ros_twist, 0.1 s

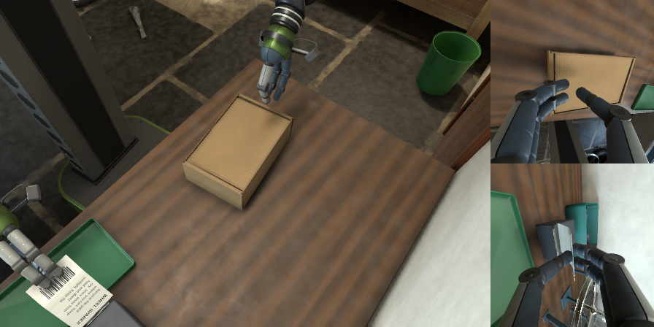R 460 -421 164, 87 -10 -48, 47 -5 88, 0, tips 0 -7 144, 12 7 146, -12 6 146. L 564 109 151, 7 -31 -95, -1 -95 31, 10, tips 0 14 145, 12 -13 147, -12 -12 146. Base. Camera 799 -376 745, -27 44 -86, 85 53 1

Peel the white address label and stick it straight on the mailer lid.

right_twist: {linear: {x: 0.047, y: 0.215, z: 0.009}, angular: {x: -0.01, y: 0.02, z: 0.12}}
right_gripper: {position: 0.000}
right_thumb: {thumb_x: 0.000, thumb_y: 0.000, thumb_z: 0.000}
right_index: {index_x: 0.000, index_y: 0.000, index_z: 0.000}
right_middle: {middle_x: 0.000, middle_y: 0.000, middle_z: 0.000}
left_twist: {linear: {x: 0.000, y: 0.000, z: 0.000}, angular: {x: 0.00, y: 0.00, z: 0.00}}
left_gripper: {position: 0.010}
left_thumb: {thumb_x: 0.000, thumb_y: 0.000, thumb_z: 0.000}
left_index: {index_x: 0.000, index_y: 0.000, index_z: 0.000}
left_middle: {middle_x: 0.000, middle_y: 0.000, middle_z: 0.000}
cmd_vel: {linear: {x: 0.000, y: 0.000}, angular: {z: 0.00}}
